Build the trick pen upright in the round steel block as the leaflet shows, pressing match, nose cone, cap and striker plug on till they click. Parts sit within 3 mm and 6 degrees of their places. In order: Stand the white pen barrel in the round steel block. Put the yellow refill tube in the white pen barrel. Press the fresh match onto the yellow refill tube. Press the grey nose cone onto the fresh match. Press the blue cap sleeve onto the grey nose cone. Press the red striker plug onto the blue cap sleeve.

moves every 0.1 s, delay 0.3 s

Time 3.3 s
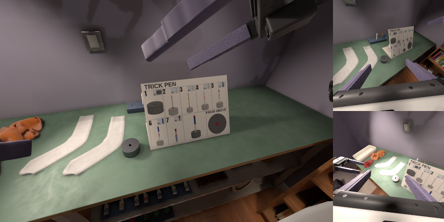C537 R503515310426558534559533573128e603528307 L432544284543559568590467471128e370553192 E478537

hold
R500497500 L500497500
R500491500e500491500 L500491500e500491500
R500483500e500482500 L500483500e500482500
R500476499e499477501 L500476500e500477501
R500474500e497476501 L500474500e499475502
R500478500e499479501 L500478500e499479502
R500482500e500482500 L500482500e500482500
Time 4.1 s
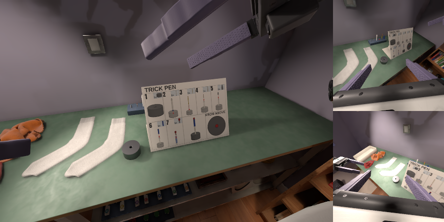C537 R503514310426558534559533573128e603529308 L432543284543559568590467471128e370554192 E478537

R500483500e501483500 L501483500e500483500
R500488500e503486498 L500487500e501486498
R500495500e504492498 Le502493497
hold
hold
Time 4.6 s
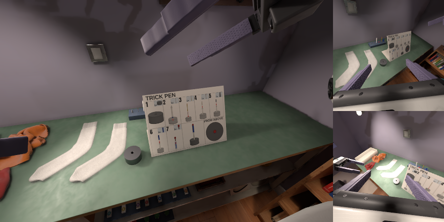C537 R503513310426558534559533573128e602528308 L432542284543559568590467471128e370553193 E478537

L500500500
hold
B500500499
B500500493
B500500483
B500500472
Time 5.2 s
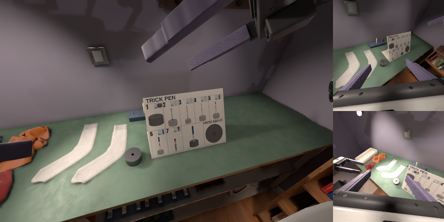C537 R503515310426558534559533573128e603528307 L432544284543559568590467471128e370554192 E478537

R501500500 L501500501 B500500462
R501500500 B500500453
B500500445
R501500500 B500500437
B500500431
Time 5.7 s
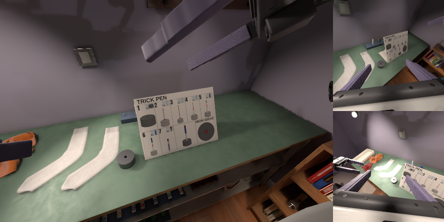C537 R503515310426558534559533573128e603528307 L433544284543559568590467471128e370553192 E478537

B500500427
L501500500 B500500424
B500500422
B500500422
B500500423
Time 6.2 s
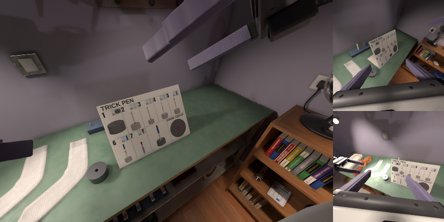C537 R503515310426558534559533573128e604528307 L433544284543559568590467471128e370553192 E478537

B500500426
R500500500 B500500430
B500500436
B500500443
B500500451
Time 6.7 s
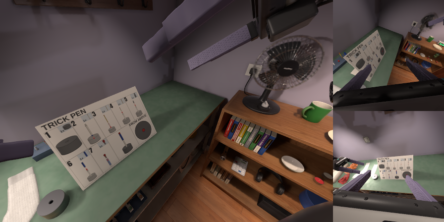C537 R503515310426558534559533573128e604528307 L433544284543559568590467471128e370553193 E478537

L499499500 B500500460
R499500500 B500500469
B500500479
B500500490
R499500500 L499500499
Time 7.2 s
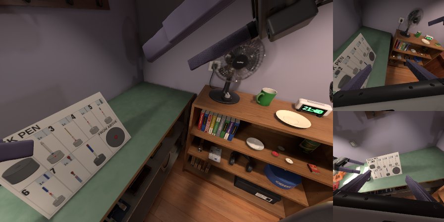C537 R503515310426558534559533573128e604528307 L433544284543559568590467471128e370553193 E478537

hold
hold
hold
hold
E510501
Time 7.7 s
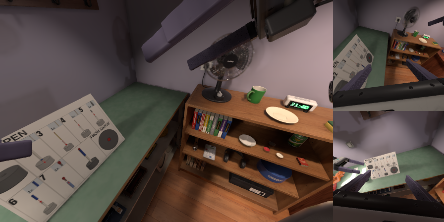C537 R503515310426558534559533573128e603528307 L432544284543559568590467471128e370553192 E478537

E533503
E565506
E597509
E623511
E640512
E646513
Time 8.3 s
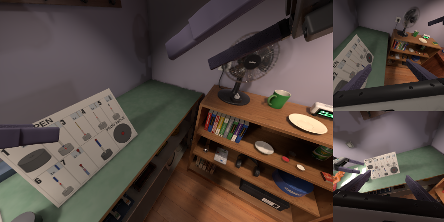C538 R517515309433558546571533562128e615528289 L443544295554559560584467456128e366553215 E488538

E639512
E621511
E593508
E558505
hold
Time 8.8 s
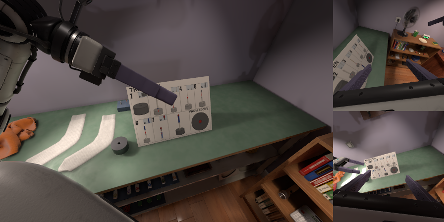C542 R567513276482558579594533497128e626526195 L504542317580559507532467411128e393552310 E531542

hold
hold
hold
hold
hold
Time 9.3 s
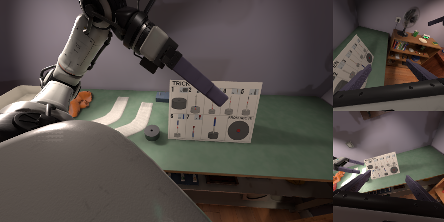C543 R577513257503558581590533473128e613526163 L527542313580559486507467406128e418551336 E546543

L497501509501499500491
L493503519501499500476
L488505530502498500500
L485507539503498501475
L481509546503497501500
L477511549504496501490
L474513549504496501500
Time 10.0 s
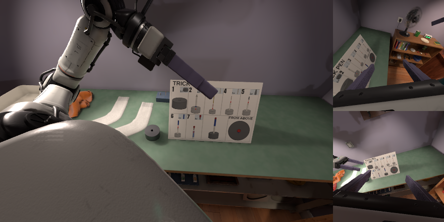C543 R578513257503558581590533473128e613526163 L524543321580559488509469405104e416555334 E546543

L473515548504497502491
L472517547504497502500
L472518546505496502492
L472520545505495502500
L472521545504495502491
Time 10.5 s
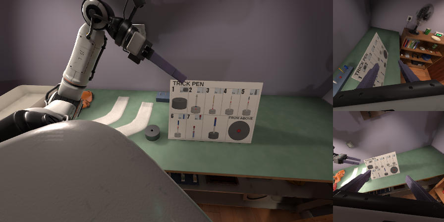C543 R578513257503558581590533473128e613526163 L511549347580560496514475404071e416567329 E546543

L472524544504495502500
L474526544505495502491
L476528544505494503500
L478530544505493503500e502506497
L483533544505492503500
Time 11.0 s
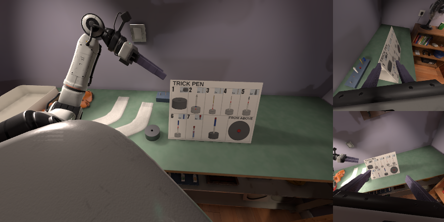C543 R578513257503558581590533473128e613526163 L496560371578562506522482404054e415573324 E546543

L489535544505491503500
L497537543505490504500
L505537542505489504500
L514536540505487504500
L522535537504487503500e519510505
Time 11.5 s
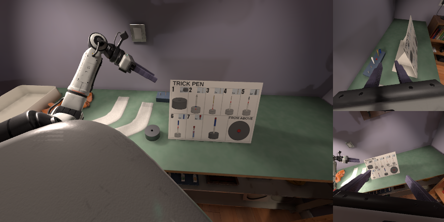C543 R578513257503558581590533473128e613526163 L485578395574564521534491407045e415577322 E546543

L528530531503487502500e523511506
L529524525502488501500e523509506
L524516517501490501500
L518509511501493500500
L510504506
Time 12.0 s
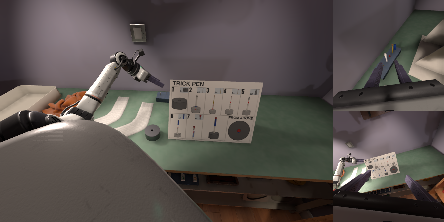C543 R578513257503558581590533473128e613526163 L493597415563567540554499416045e423580324 E546543

L504501502500499500500
hold
hold
L503506504501500500485
L507513508
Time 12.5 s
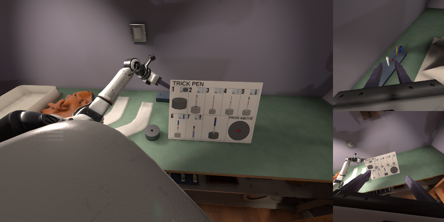C543 R578513257503558581590533473128e613526163 L501603420558567546563500422045e429582326 E546543

L512519511
L514522513
L513521513
L511517511
L510514509
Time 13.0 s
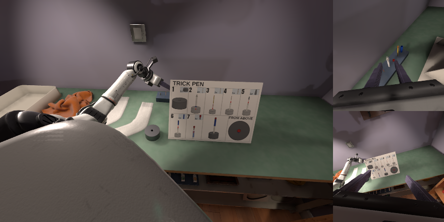C543 R578513257503558581590533473128e613526163 L504608424558567547563500422035e433583327 E546543

L509511508
L508509507
L507507506
L504504503
hold
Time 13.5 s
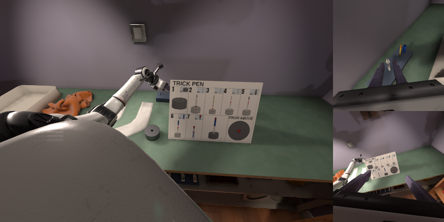C543 R578513257503558581590533473128e613526163 L510617429558567547563500422030e441583330 E546543

hold
L500500500
L500500500500500500470
L500500501
hold
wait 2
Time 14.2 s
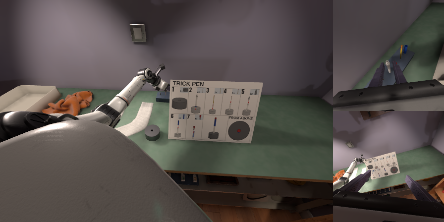C543 R578513257503558581590533473128e613526163 L512619431558567547563500422030e444582330 E546543

hold
hold
hold
hold
hold
hold
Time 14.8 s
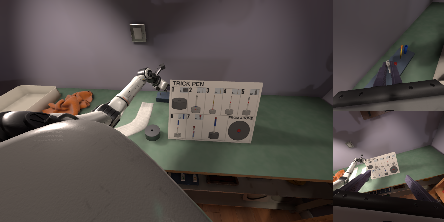C543 R578513257503558581590533473128e613526163 L512619431558567547563500422009e444582331 E546543

hold
hold
hold
hold
hold
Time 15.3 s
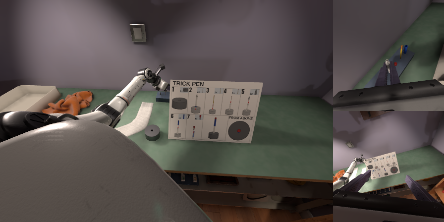C543 R578513257503558581590533473128e613526163 L512619431558567547563500422009e444582331 E546543

hold
L500497500
L500493500
L500490500
L500488500
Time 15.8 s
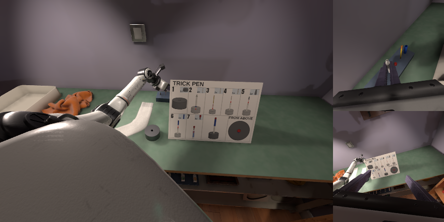C543 R578513257503558581590533473128e613526163 L512619431558567547563500422009e444582331 E546543

L500486500e501498502
L498485499500501500500
L490486491499505500500
L480486482500509500500
L473487470500511499500
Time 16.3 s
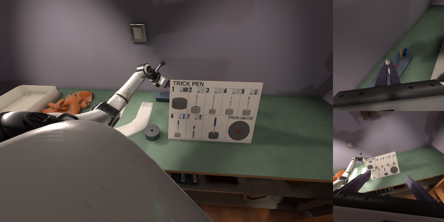C543 R578513257503558581590533473128e613526163 L512612431558567547562500422009e444581331 E546543

L471489460500512499500e462506481
L472492453500512500500e463508476
L475496450499511500500e465509472
L478499448499509500500e469511469
L480502447499507500500e473513465
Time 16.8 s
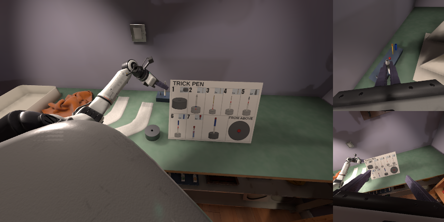C543 R578513257503558581590533473128e613526163 L499605416565566537548501412009e429582326 E546543

L481503446499505500500e477514461
L481503448499504500500e481514460
L480501453499504500500e485511463
L481499459
L484497471498502500500
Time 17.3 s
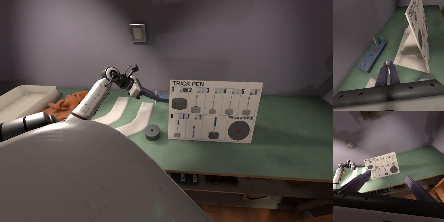C543 R578513257503558581590533473128e613526163 L487605388569566528537501407009e413589308 E546543

L488496482
L493498492
L498500497500500500500
L499500500
hold
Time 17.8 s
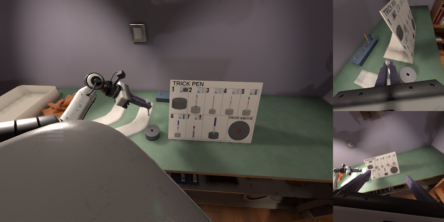C543 R578513257503558581590533473128e613526163 L479604371570567525533500406009e406592292 E546543

hold
hold
L502501493
L505503485
L507505477500500499500
L509505471500500498500
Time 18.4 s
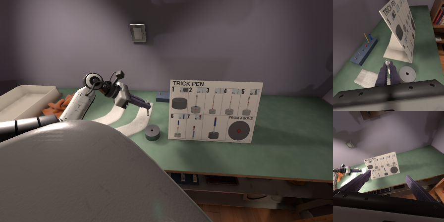C543 R578513257503558581590533473128e613526163 L478604371570567525534500406009e406592292 E546543

L509506469
L509506470500501499500
L507507478500501499500
L503508488
L501508495
